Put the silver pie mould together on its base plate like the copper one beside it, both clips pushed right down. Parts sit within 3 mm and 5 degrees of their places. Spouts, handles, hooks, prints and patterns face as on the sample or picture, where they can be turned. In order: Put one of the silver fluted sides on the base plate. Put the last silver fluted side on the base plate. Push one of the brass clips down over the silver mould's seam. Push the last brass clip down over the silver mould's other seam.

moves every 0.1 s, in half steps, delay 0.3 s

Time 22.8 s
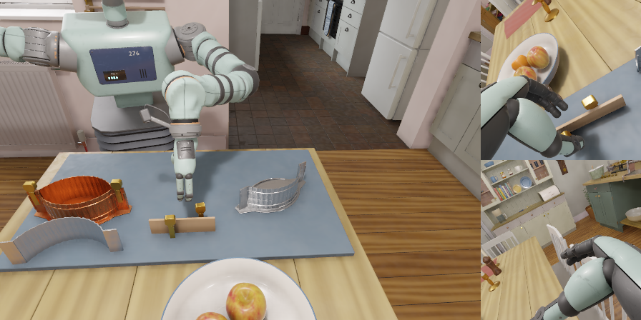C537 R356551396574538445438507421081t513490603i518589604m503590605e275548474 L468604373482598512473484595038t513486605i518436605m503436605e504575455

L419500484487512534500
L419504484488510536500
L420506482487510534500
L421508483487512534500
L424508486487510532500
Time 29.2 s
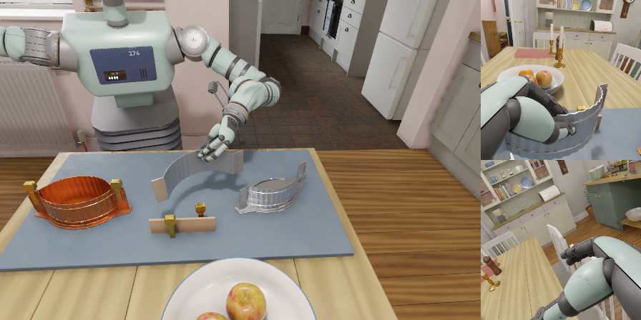C537 R357551396574538445439507421081t513490603i518589604m503590605e275548474 L483597397428563471470509595000t513468604i516456606m504457605e528598498

L595536547496488502500e497514567
L593538543496488500500e492516557
L585540536497488499500t500486495m500502499e489522542
L560536523498492501500e489522522
L532528510498494501500e490518507
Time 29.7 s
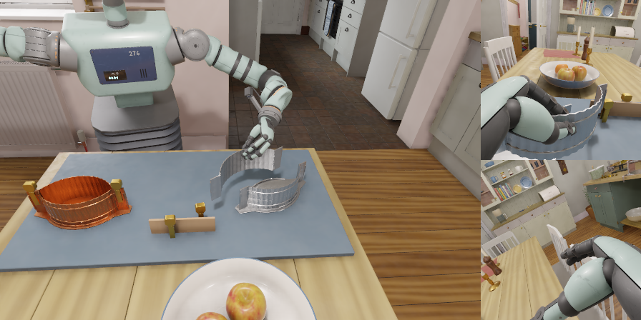C537 R357551396574538445439507421081t513490603i518589604m503590605e275548474 L509606410432561460458512590000t513468604i516456606m504457605e531600520

L513512502
hold
hold
hold
hold
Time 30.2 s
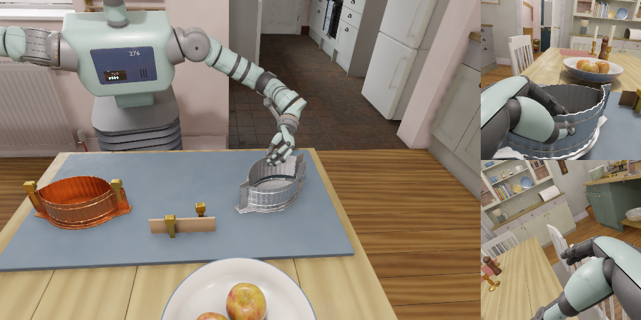C537 R357551396574538445439507421081t513490603i518589604m503590605e275548473 L523614414435560454452514587000t512468604i516457606m503457605e529604527

hold
hold
L498496501
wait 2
L503500496501506502500
L505502493500512504500
L505500493
L504502495
L502504499
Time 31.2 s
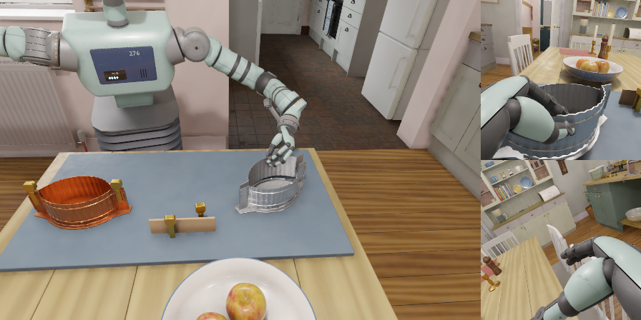C537 R357551396574538445438507421081t513490603i518589604m503590605e275548473 L523615414433560457454513588000t512468604i516457606m503457605e528605524

L500506500500500500500
L498506501
L499504503
hold
hold
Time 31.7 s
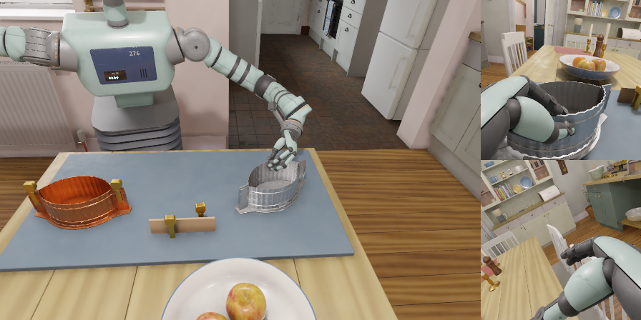C537 R357551396574538445438507421081t513490603i518589604m503590605e275548473 L524617412431559458456512589000t512468604i516457606m503457605e528606522

L498500501t501489496i500508497m500502499
Lt500496499i500503499m500501500
Lt500501500i500499500m500499500
L499498503t500502500i500499500m500499500
Lt500502500i500498500m500498500
L501494502t500503500i499498500m500497500
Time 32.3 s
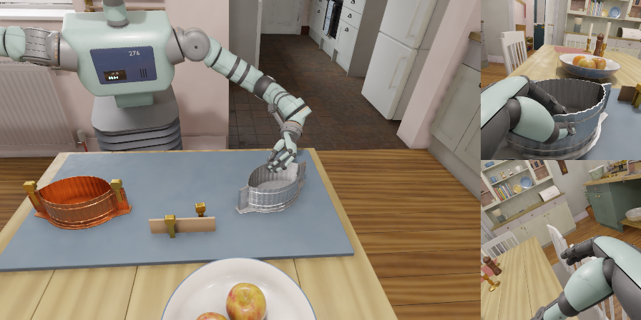C537 R357551396574538445438507421081t513490603i518589604m503590605e275548473 L524618412431559458456513589000t512468604i516456606m503456605e527606522

L500488500t500506500i499493500m500494500
L498476501t500510500i500488500m500489500
L493456499501502497500t501514500i501484499m500485500
L484440491502502495500t501516500i502483499m500484500
L456446464508504485500t501510500m500488500
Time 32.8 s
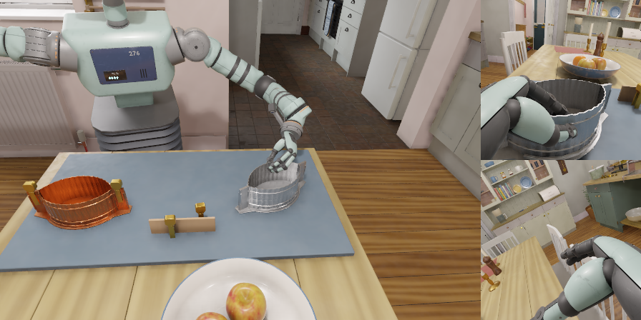C537 R357551396574538445438507421081t513490603i518589604m503590605e275548473 L524617412431559458456512589007t512472605i516453606m503453605e528606522

L426464442513508473500i501494500
L414476432514508467500
L410480430516508466500e492474396
L410484430516508466500
L410488430516508466500
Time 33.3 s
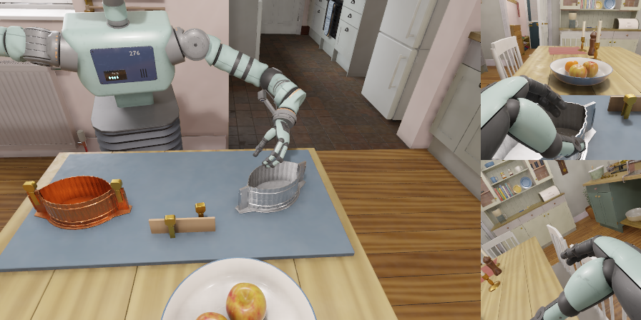C537 R357551396574538445438507422081t513490603i518589604m503590605e275548473 L515606405437569464461512591042t513488605i517433605m503434605e533595514

L409492431514508467500
L409494431513508466500
L409496431515508465500
L410500433516508466500
L413504435515508469500
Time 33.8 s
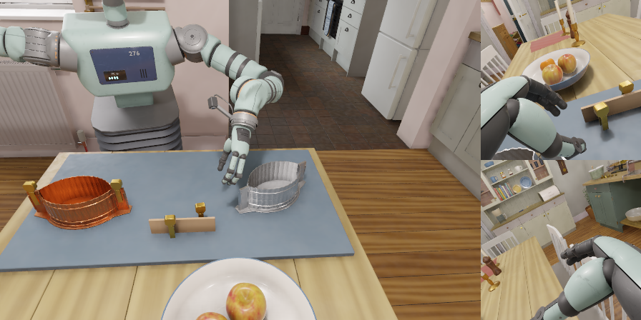C537 R357551396574538445438507422081t513490603i518589604m503590605e275548473 L489604383463591482473508596044t513489605i518433605m503433605e523587477

L421508440512506471500
L444510459508504480500
L470512482503504489500
L488506495502502495500
L498502501
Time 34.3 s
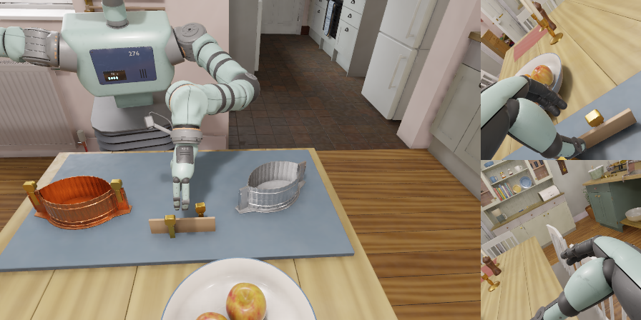C537 R356551396574538445438507422081t513490603i518589604m503590605e275548474 L467606365491600498480501598044t513489605i518433605m503433605e500579453

hold
hold
L501512502499504503500t500496500i500503500m500503500
L503526501499506503500t500494500i500505500m500505500
L504532503i500505500m500505500
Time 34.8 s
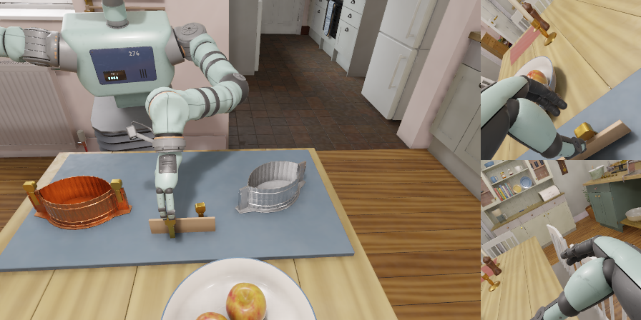C537 R356551396574538445438507421081t513490603i518589604m503590605e275548474 L464608364495600499481500598044t513489605i518433605m503433605e497579452

L502532504t500495500i500505500m500505500
L499524503t500495500i500505500m500505500
L499514503t500495500i500505500m500505500
Lt500495500i500505500m500505500
Lt500495500i500505500m500505500
